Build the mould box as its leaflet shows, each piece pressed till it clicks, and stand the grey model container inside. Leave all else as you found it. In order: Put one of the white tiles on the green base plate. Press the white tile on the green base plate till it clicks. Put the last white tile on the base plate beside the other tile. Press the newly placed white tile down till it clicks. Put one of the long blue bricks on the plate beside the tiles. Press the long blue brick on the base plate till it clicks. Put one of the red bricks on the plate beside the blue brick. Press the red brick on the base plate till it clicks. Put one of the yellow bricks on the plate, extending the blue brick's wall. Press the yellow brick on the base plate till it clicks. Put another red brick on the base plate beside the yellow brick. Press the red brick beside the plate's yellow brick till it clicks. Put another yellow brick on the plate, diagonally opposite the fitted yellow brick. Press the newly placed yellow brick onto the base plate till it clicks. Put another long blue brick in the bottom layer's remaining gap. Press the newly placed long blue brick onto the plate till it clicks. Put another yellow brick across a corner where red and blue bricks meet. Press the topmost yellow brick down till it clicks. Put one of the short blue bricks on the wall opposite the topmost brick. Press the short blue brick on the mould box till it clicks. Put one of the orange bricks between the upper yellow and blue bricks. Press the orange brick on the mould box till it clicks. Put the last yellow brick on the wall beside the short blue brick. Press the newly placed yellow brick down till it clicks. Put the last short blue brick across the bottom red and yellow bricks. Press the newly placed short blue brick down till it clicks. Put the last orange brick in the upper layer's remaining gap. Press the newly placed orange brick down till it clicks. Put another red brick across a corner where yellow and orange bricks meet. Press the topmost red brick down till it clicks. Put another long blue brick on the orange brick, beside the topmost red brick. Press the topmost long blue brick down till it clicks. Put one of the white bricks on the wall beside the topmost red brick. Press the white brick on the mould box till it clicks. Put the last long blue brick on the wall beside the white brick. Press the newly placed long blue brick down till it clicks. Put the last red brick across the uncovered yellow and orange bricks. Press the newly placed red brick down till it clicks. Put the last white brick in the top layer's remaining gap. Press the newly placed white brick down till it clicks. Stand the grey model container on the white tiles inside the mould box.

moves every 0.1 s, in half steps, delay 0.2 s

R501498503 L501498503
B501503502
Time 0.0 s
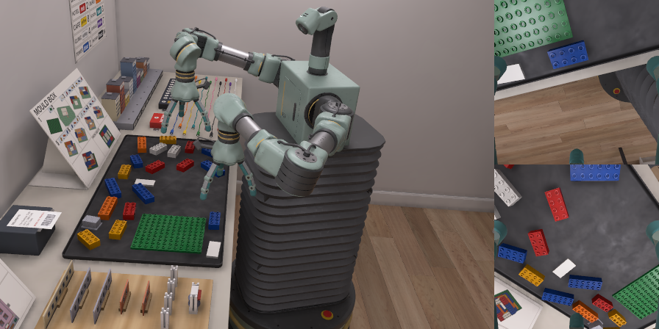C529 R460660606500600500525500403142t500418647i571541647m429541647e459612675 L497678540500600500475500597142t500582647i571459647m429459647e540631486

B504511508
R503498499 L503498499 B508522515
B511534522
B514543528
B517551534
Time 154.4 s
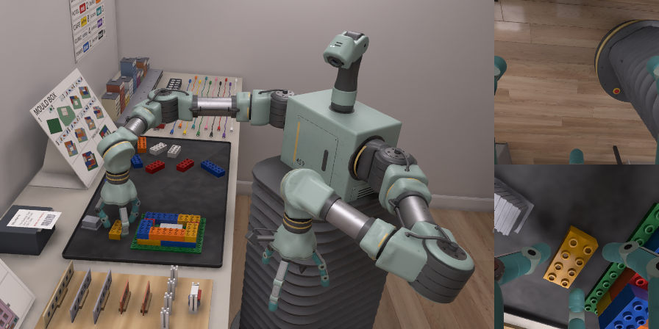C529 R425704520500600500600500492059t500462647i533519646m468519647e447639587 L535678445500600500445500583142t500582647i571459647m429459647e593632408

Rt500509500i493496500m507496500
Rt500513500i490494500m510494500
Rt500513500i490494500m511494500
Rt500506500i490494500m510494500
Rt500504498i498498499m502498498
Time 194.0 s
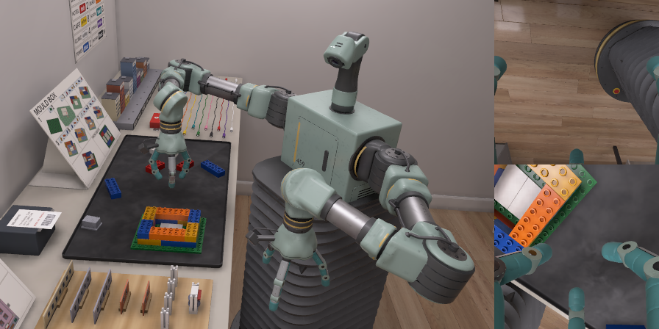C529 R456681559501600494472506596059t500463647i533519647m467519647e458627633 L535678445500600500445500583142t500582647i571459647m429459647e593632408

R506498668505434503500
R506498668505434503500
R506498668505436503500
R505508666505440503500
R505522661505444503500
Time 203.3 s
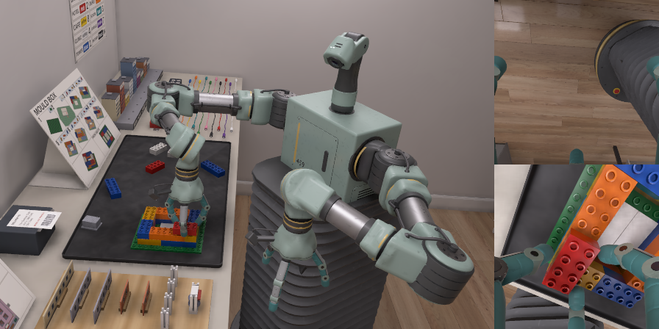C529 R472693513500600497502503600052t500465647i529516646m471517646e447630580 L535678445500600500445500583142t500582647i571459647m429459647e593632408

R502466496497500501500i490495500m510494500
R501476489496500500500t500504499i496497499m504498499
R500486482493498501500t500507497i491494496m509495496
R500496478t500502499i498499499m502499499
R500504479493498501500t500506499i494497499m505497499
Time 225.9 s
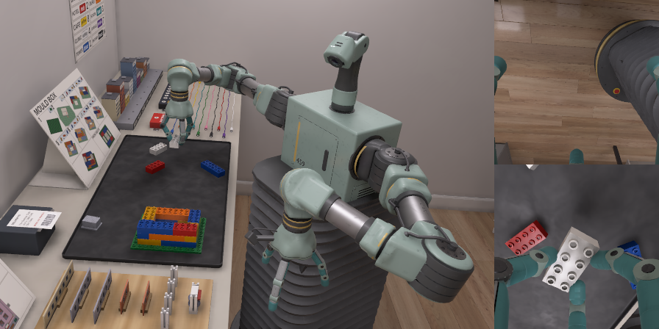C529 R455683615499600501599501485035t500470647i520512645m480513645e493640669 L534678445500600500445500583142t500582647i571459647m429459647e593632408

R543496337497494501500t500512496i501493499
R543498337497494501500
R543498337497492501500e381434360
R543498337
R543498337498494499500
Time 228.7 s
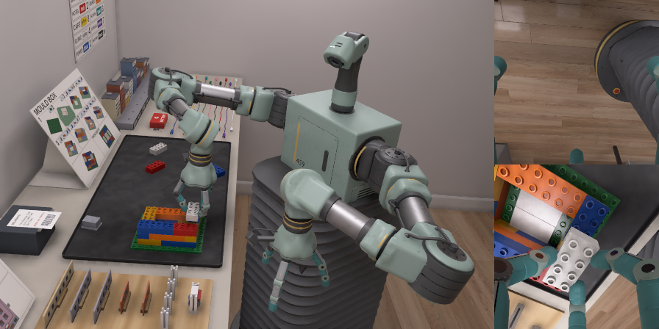C529 R478686522496600500600504497035t500470647i520512645m480513645e448621584 L535678445500600500445500583142t500582647i571459647m429459647e593632408

R503504506
R503514506
R503522504
R502526501
R502524501
R502520501
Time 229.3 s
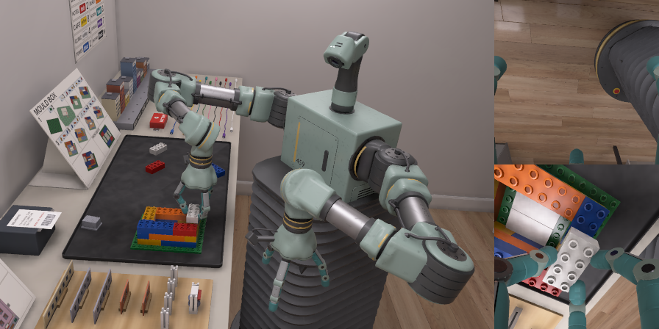C529 R478690522496600500600504497035t500470647i520512645m480513645e448623584 L535678445500600500445500583142t500582647i571459647m429459647e593632408

R502516501
R502510501
R502506501t500509497i500496499m501496499
R499504502t500503499i500498500m500498500
Rt500499500i501500500m499500500
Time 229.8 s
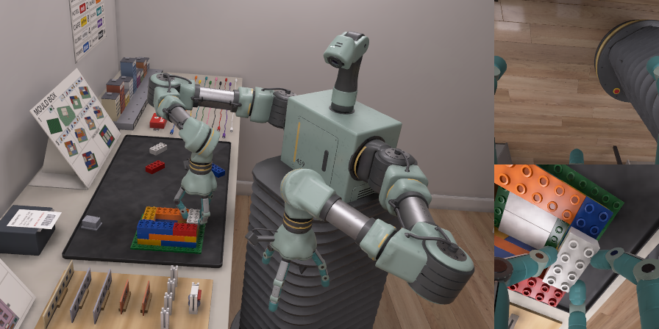C529 R478693522496600500600504497035t500470647i520513645m480513645e448625583 L535678445500600500445500583142t500582647i571459647m429459647e593632408

Rt500498500i502501500m497501500
Rt500497500i504501500m496501500
R501500503t500496500i505502500m495502500
Rt500496500i508503501m492503501
Rt500499500i507503501m492503501
Ri505502501m495502501
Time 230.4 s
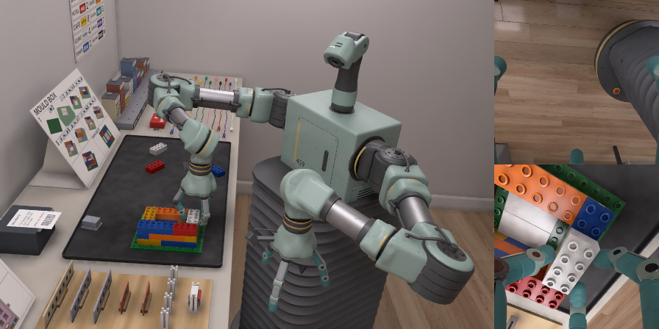C529 R478694522496600500600504497044t500465647i524515645m477515645e447626583 L535678445500600500445500583142t500582647i571459647m429459647e593632408

hold
hold
R502484501
R501470503t500505500i497499501m503498501
R499462502t500513499i491495500m510494500
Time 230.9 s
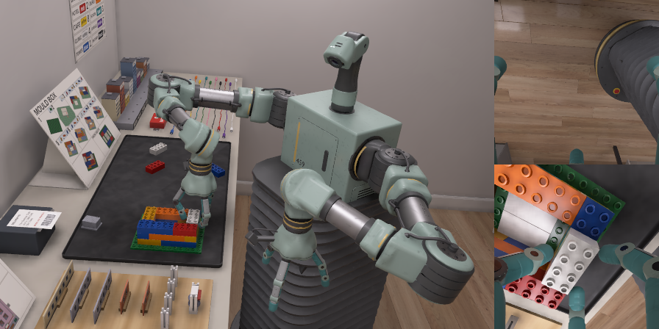C529 R478693522496600500600504497053t500465647i529517646m471517646e447625583 L535678445500600500445500583142t500582647i571459647m429459647e593632408

R495466502t500512500i490494500m510494500
R487476502501498503500t500503499i496498499m504497499
R478486502499498506500t500506498i492495497m508495497
R476496503501498507500t500501500i499500500m501499500
R478504504499498506500t500505499i496497499m505497499
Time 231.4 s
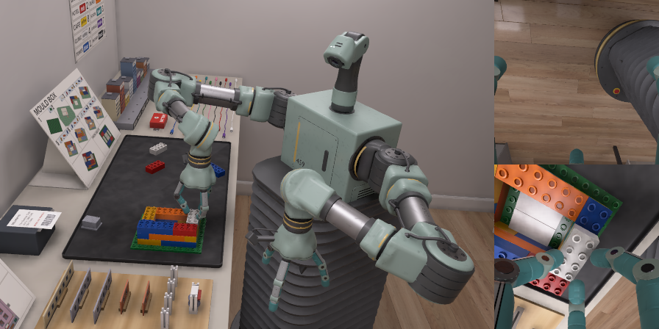C529 R476687522495600500600505498032t500476646i521512646m479512646e448621584 L535678445500600500445500583142t500582647i571459647m429459647e593632408

R485512503t500506499i494496498m506496498
R494518503t500499500i501500500m500500501
R499528502t500502499i497499499m503498499
R501536503t500496502i503502503m496503502
R503540504i503502502m496502502
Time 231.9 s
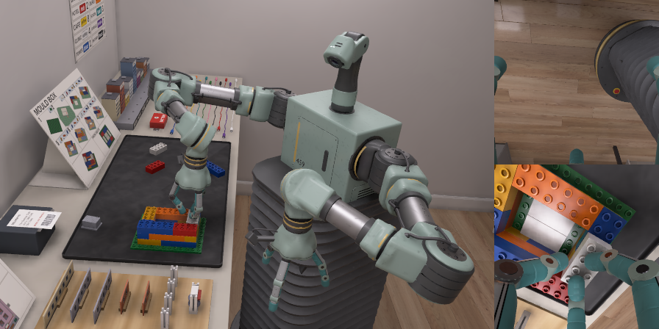C529 R473690522492600499600508499022t500480645i517510644m485509645e448622585 L535678445500600500445500583142t500582647i571459647m429459647e593632408

R502546505502500501500i504503503m494504503
Ri505504504m494505504
Ri505506506m493507506
R497538505i506508507m493508506
Ri507509508m492509507
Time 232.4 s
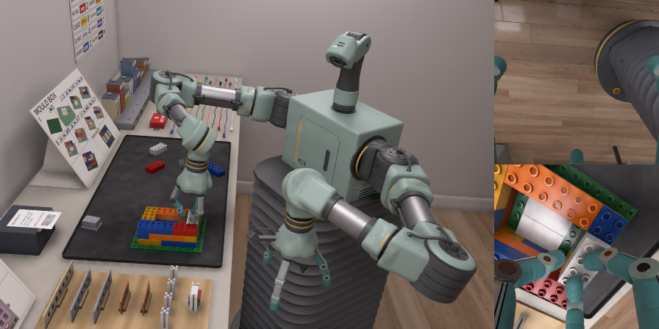C529 R474692522492600499600508499021t500478647i516506642m485506642e448624585 L535678445500600500445500583142t500582647i571459647m429459647e593632408

Ri507510508m491510507
R497538505i508511509m490511508
R495532504m489512508
R493520505i509512509m488513509
R493496505i511513509m487513509
R495466504i512512508m486513508
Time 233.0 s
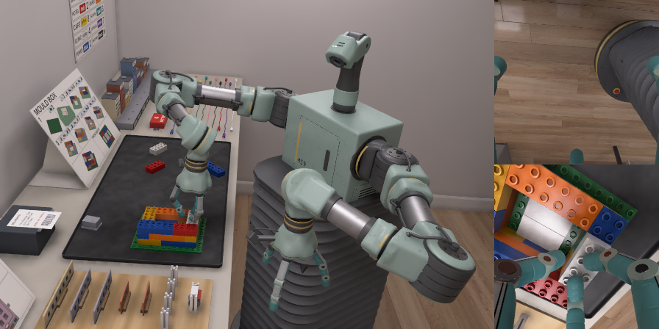C529 R473691522492600499600508499021t500478647i515508644m485508644e448624585 L535678445500600500445500583142t500582647i571459647m429459647e592632408

R500440504i513511507m485511506
R503422504i511507503m487507503
R505422503i502498499m497500499
R505440503i494492495m506493496
R502462501m509491496
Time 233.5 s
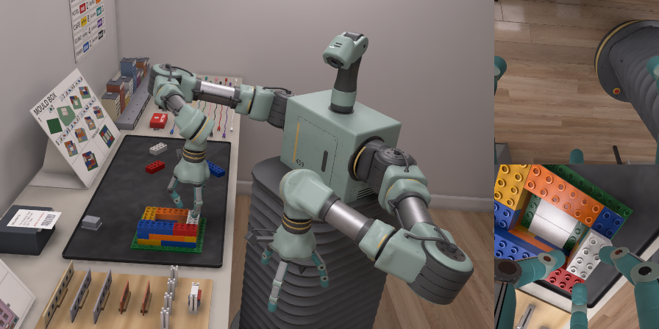C529 R472681522492600500600508499044t500478647i527520652m471520651e449617586 L535678445500600500445500583142t500582647i571459647m429459647e593632408

Ri494494496m508493496
hold
R501496503
hold
hold
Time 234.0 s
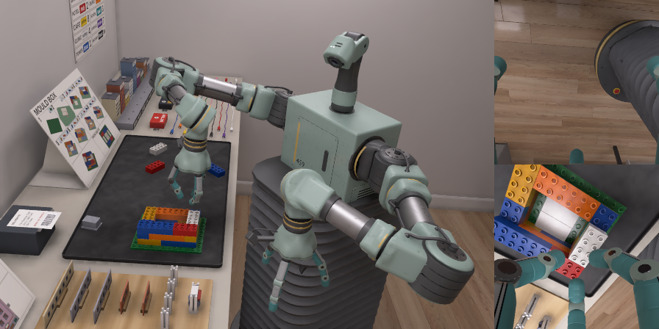C529 R473676522492600500600508499028t500478647i519511647m481511646e449614586 L535678445500600500445500583142t500582647i571459647m429459647e593632408

B500500499
B500499491
B499498476
B497497460
B497496447
B496495437
B496495432
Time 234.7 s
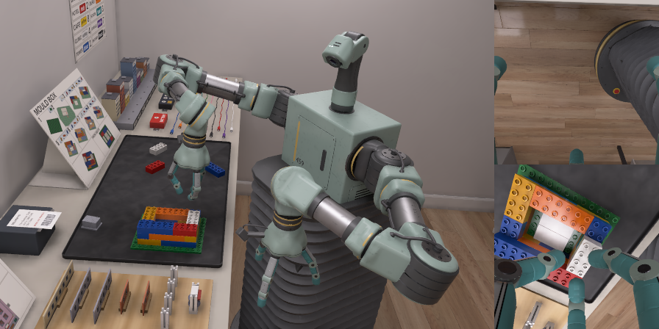C529 R471676532492600501599508490028t500478647i519511647m481511646e454614602 L526678450500600500452500588142t500582647i571459647m429459647e577632409

B496495432
B497496438
B497496448
B498497461
B499498477
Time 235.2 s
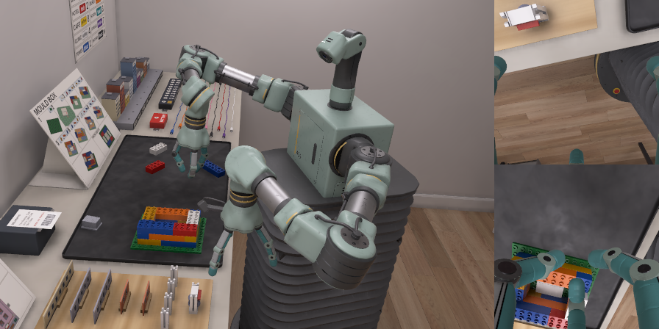C529 R470676562492600502594508467028t500478647i519511647m481511646e470614632 L504678469500600500475500597142t500582647i571459647m429459647e545632416

hold
hold
hold
hold
hold
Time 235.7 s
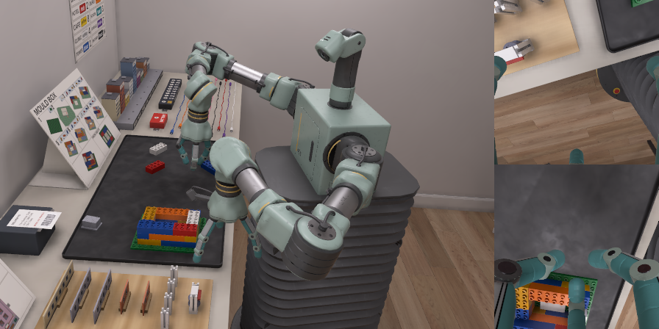C529 R470676569493600503592508462028t500478647i519511647m481511646e473614637 L499678474500600500480500598142t500582647i571459647m429459647e539632418

hold
R502484513500494500500t500493500i506504500m494504500 L502480492
R506472528500484500500t500485500i513508500m486508500 L504462475
R513472570499456497500m487507500 L508432441
R520482612498428495500 L513412407
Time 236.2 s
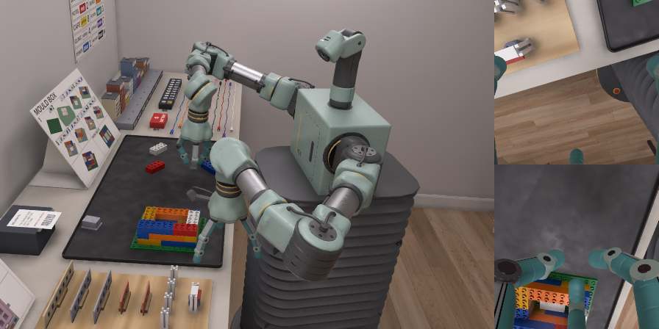C529 R471675569493600503593508463034t500474647i521512647m479513646e474613638 L499677473500600500480500598142t500582647i571459647m429459647e540631417

R527492641499406493500 L516412375
R535498652499394493500 L519426356
R545502655502390492500 L518452354
R554512651502390492500 L516474366
R557544636504404493500 L514488397
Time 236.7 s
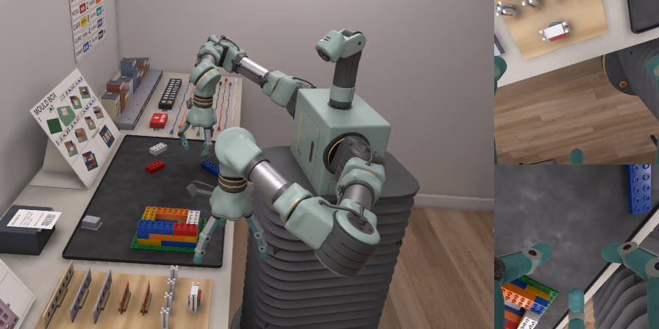C529 R475673593496600499598505517058t500463647i532519647m468518646e490613666 L502662451500600500480500598142t500582647i571459647m429459647e559623412

R552580616503422495500 L510496426
R538604581504448497500 L506498458
R524610549503470499500
R513592523
R506568510
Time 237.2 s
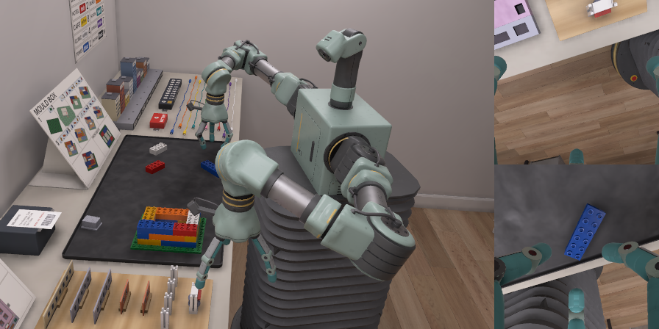C529 R484686617500600499574501567058t500463647i532519647m467519646e509625684 L504660433500600501480499598142t500582647i571459647m429459647e566624410

R504538505500498500500
hold
hold
hold
hold
